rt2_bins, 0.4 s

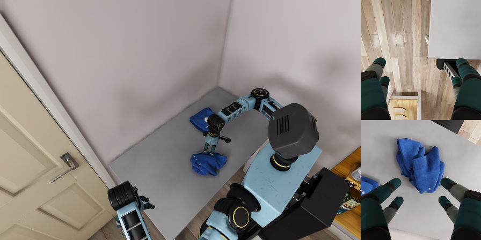R 372 -53 196, 0 0 -100, -38 93 0, 64, tips 19 -40 131, 19 40 131, -19 40 131, -19 -40 131. L 328 466 334, 0 0 -100, 0 -100 0, 112, tips 19 66 131, 19 -66 131, -19 -66 131, -19 66 131. Base. Camera 52 480 1146, 47 -44 -76, -70 -72 -2

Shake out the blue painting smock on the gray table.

0 123 119 110 128 128 139 108 128 128 128 128 128 128 128 128 128 128 128 128 128 128 128 128 128 128 0 128 128 128 128 128 128 128 128 128 128 128 128 128 128 128
